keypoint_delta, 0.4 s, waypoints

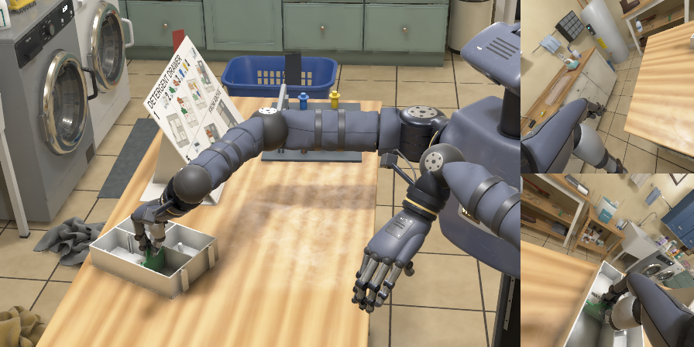R -263 958 1327, -6 100 3, -81 -7 58, 0, tips 15 39 124, 24 52 126, 6 53 125, -10 43 55, -22 42 51. L 174 847 1053, 0 100 0, 80 0 61, 96, tips 15 12 123, 21 -106 124, 4 -106 125, -13 -107 122, -28 -104 102. Base. Camera 1909, -2 51 86, 100 4 0

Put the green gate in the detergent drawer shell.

R500498500499499500499499500t500498500i500502500m500502500r500500500l500500500 L499500500 B500500500
